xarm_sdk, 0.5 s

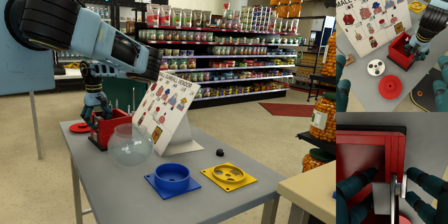R 346 96 91, 5 0 -100, -99 13 -5, 34, tips 19 -24 130, 19 26 130, -19 26 131, -19 -25 131. L 345 332 388, 38 -67 -63, -87 -49 0, 112, tips 19 66 131, 19 -66 131, -19 -66 131, -19 66 131. Base. Camera -136 -734 432, 70 65 -30, 69 -72 3
right.set_servo_cartesian([346.3, 96.3, 90.5, -176.9, 0.5, -97.6])
right.set_gripper_position(258)
right.move_thumb(18.7, -24.4, 130.1)
right.move_index(18.6, 25.8, 130.5)
right.move_middle(-18.6, 25.6, 130.9)
right.move_ring(-18.6, -24.6, 130.6)
left.set_servo_cartesian([345.0, 332.2, 388.2, -179.8, -50.6, -60.9])
left.set_gripper_position(850)
left.move_thumb(18.6, 66.1, 131.0)
left.move_index(18.6, -66.1, 131.0)
left.move_middle(-18.6, -66.1, 131.0)
left.move_ring(-18.6, 66.1, 131.0)
base.move(0.0, 0.0, 0.0)

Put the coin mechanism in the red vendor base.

right.set_servo_cartesian([346.4, 96.1, 91.0, -177.0, 0.6, -97.7])
right.set_gripper_position(313)
right.move_thumb(18.7, -28.5, 130.4)
right.move_index(18.6, 30.1, 130.9)
right.move_middle(-18.6, 29.9, 131.2)
right.move_ring(-18.6, -28.7, 130.8)
left.set_servo_cartesian([345.0, 332.1, 388.3, -179.7, -50.6, -61.0])
left.move_ring(-18.6, 66.2, 131.0)
base.move(0.2, -0.1, 0.0)
